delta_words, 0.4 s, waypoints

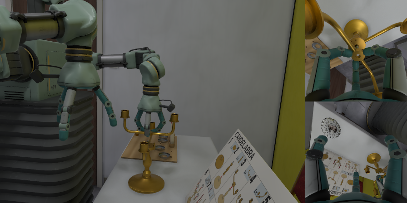R -170 156 535, 0 100 0, 10 0 99, 142, tips 0 -82 147, 71 41 147, -71 41 147. L -4 266 813, -2 100 -1, -10 -1 -99, 25, tips 0 26 133, 15 -9 132, -15 -10 132. Base. Camera 464, 1 17 99, 100 -4 0

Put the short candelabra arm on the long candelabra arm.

R away 1 tipaway 0 L down 6 away 2 close 14t500488494i487509491m514507490 B500500500
